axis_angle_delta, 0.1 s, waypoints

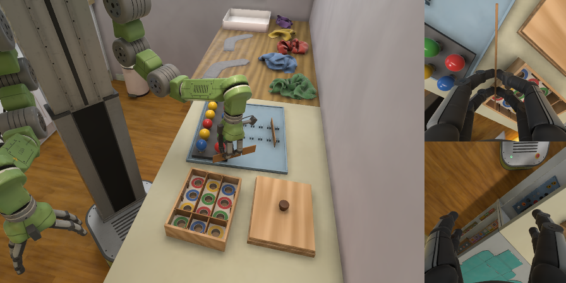R 459 -293 148, 0 0 -100, 0 100 0, 126, tips 18 -74 147, 18 74 147, -18 74 147, -18 -74 147. L 492 282 128, -2 -4 -100, 95 -31 -1, 0, tips 18 6 145, 18 -6 146, -18 -5 145, -18 7 145. Base. Camera 958 -186 784, -56 48 -67, 64 77 0

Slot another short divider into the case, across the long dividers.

right position: 0.0 0.1 0.0; rotation: 0.52 -0.85 0.02 0.1
left position: 1.4 -5.8 0.0; rotation: -0.07 0.01 -1.00 13.0; thumb: 0.0 -3.0 -2.1; index: 0.0 4.2 -3.5; middle: 0.0 4.3 -3.5; ring: 0.0 -4.1 -3.3
base: 0.1 0.0 0.0
